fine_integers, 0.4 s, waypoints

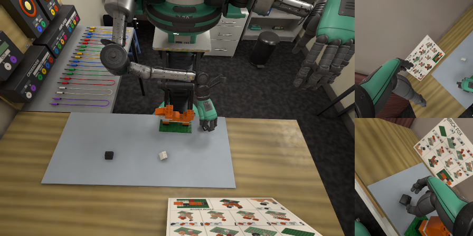R 372 131 61, 2 -1 -100, 91 40 1, 41, tips 15 20 124, 24 75 125, 6 76 125, -10 41 66, -21 39 60. L 458 262 486, 0 0 -100, -97 25 0, 96, tips 15 12 123, 21 -106 124, 4 -106 125, -13 -107 122, -28 -104 102. Base. Camera 773 -18 739, -53 1 -85, -3 100 3
37186,13124,6066,17058,26157,33,4078,1542,2009,12412,2360,7525,12539,587,7650,12473,-975,4056,6635,-2131,3900,5973,45800,26165,48588,19168,-24866,39,9600,1511,1201,12309,2106,-10569,12422,399,-10624,12529,-1252,-10687,12155,-2814,-10441,10220,0,0,0

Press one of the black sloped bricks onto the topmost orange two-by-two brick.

37251,13145,2624,17057,26151,37,4268,1479,1772,12458,2343,7595,12525,588,7578,12484,-971,4051,6588,-2055,3898,5979,45801,26145,48591,19167,-24867,38,9600,1511,1201,12308,2106,-10569,12422,399,-10624,12529,-1252,-10687,12155,-2813,-10441,10220,-5,4,0
